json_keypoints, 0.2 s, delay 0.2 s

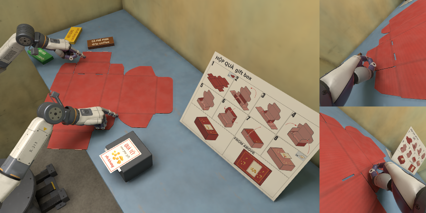R 641 -251 793, 21 -1 -98, 98 -4 21, 0, tips 38 83 86, 22 115 120, 5 40 64, -10 37 59, -21 38 54. L 633 165 817, 20 -2 -98, -97 11 -20, 0, tips 38 -83 86, 26 -114 121, 6 -40 64, -10 -38 59, -21 -38 55. Camera 572 -894 1604, 30 58 -76, 89 -46 -1
{"right": {"points": [615.3, -250.1, 910.4, 631.0, -251.0, 791.0, 650.5, -251.8, 795.2], "thumb": [38.4, 83.1, 85.9], "index": [22.4, 115.3, 120.0], "middle": [5.5, 40.4, 63.8], "ring": [-9.8, 37.4, 58.6], "little": [-20.9, 37.6, 54.3]}, "left": {"points": [609.3, 167.8, 934.1, 623.7, 166.6, 814.6, 643.2, 164.4, 818.6], "thumb": [38.0, -83.3, 86.0], "index": [25.6, -113.9, 120.7], "middle": [5.5, -39.9, 64.0], "ring": [-9.9, -38.1, 58.8], "little": [-20.9, -37.8, 54.8]}}

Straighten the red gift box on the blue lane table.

{"right": {"points": [615.8, -250.0, 909.4, 631.1, -250.9, 790.0, 650.6, -251.6, 794.2], "thumb": [38.4, 83.1, 85.8], "index": [22.9, 114.3, 121.1], "middle": [5.5, 39.7, 64.3], "ring": [-9.9, 37.3, 58.7], "little": [-20.4, 37.7, 54.1]}, "left": {"points": [707.8, 122.6, 930.7, 722.7, 120.6, 811.3, 742.0, 117.3, 815.4], "thumb": [38.3, -82.6, 85.9], "index": [21.6, -111.9, 121.7], "middle": [5.5, -39.9, 63.9], "ring": [-10.1, -37.9, 58.8], "little": [-20.3, -38.0, 54.8]}}
